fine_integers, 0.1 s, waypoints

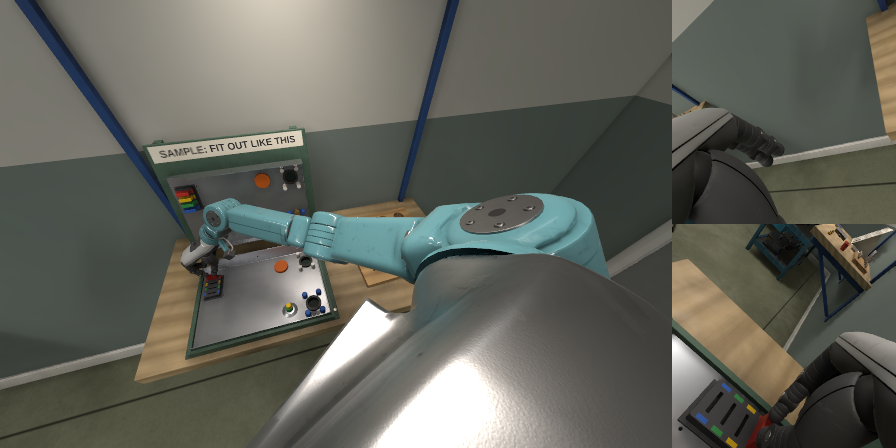R 588 -90 70, 1 1 -100, 57 82 2, 0, tips 16 35 125, 16 57 125, 6 43 74. L 360 303 255, 0 0 -100, -100 0 0, 96, tips 15 12 123, 21 -106 124, 4 -106 125. Base. Head -50 46. Camera 81 -61 635, 45 -53 -72, -76 -65 0
58828,-8979,7038,9361,29898,214,0,1580,3531,12462,1615,5701,12488,618,4348,7424,35954,30253,25534,22198,-22215,10,9600,1516,1198,12310,2121,-10567,12424,411,-10620,12530,0,0,0,-8693,8036

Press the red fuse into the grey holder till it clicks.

58432,-9552,4889,9395,29975,-5,0,1456,3559,12459,1520,5888,12586,613,4339,7425,36180,30221,25456,22188,-22202,-18,9600,1515,1198,12310,2122,-10567,12424,411,-10620,12530,12,39,7,-8647,8040
